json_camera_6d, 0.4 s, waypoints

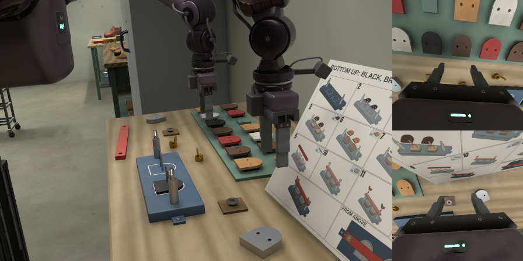R 142 40 723, 7 95 31, 18 29 -94, 66. L 30 -54 1164, 7 95 31, 19 29 -94, 64. Base. Camera 398, -7 -95 -31
{"right": {"position": [0.142, 0.040, 0.723], "rotation": [0.981, -0.122, 0.152, 0.182, 0.295, -0.938], "gripper": 0.066}, "left": {"position": [0.030, -0.054, 1.164], "rotation": [0.978, -0.130, 0.160, 0.193, 0.294, -0.936], "gripper": 0.064}, "base": [0.000, 0.000, 0.000]}

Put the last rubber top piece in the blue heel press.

{"right": {"position": [0.142, 0.040, 0.723], "rotation": [0.981, -0.122, 0.152, 0.182, 0.294, -0.938], "gripper": 0.066}, "left": {"position": [0.054, -0.069, 1.249], "rotation": [0.980, -0.126, 0.155, 0.186, 0.293, -0.938], "gripper": 0.064}, "base": [0.000, 0.000, 0.000]}
